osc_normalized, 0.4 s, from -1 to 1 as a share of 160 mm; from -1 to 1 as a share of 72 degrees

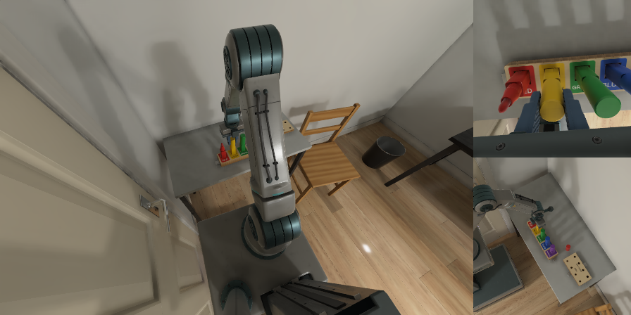R 514 -30 133, 0 0 -100, 8 -100 0, 27. Base. Head -19 55. Camera -9 127 774, 54 -18 -82, -32 -95 0

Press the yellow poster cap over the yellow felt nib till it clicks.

[-0.002, 0.000, -0.063, 0.000, 0.000, 0.000, 1.00, 0.000, 0.000, 0.000, 0.000, 0.000]
